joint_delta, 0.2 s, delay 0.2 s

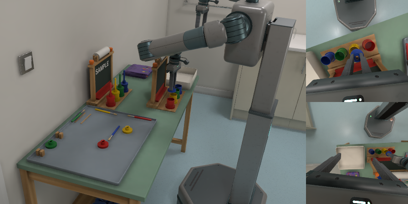R joints 105 75 -91 131 -79 97 -123, 423 -385 1190, 0 0 -100, 0 100 0, 128. L joints 69 10 -102 104 66 -80 98, 453 -45 875, 0 0 -100, -1 100 0, 23. Torso joints 850. Base. Camera -208 1606 1671, 38 -80 -46, -89 -46 6

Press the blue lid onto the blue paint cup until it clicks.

R501499500500501500501500 L504326523310540492432478 B500500500
